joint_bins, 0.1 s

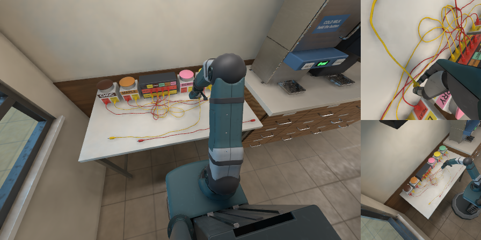R joints 8 35 103 14 -96, 637 -120 81, 33 -65 -68, 33 76 -57, 1, tips 15 36 124, 17 58 126, 7 45 62. Torso joints 612. Base. Head -12 55. Camera 11 158 733, 56 -12 -82, -21 -98 0

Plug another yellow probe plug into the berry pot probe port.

125 140 113 136 114 0 128 128 128 128 128 128 128 128 128 128 128 128 128 128 128
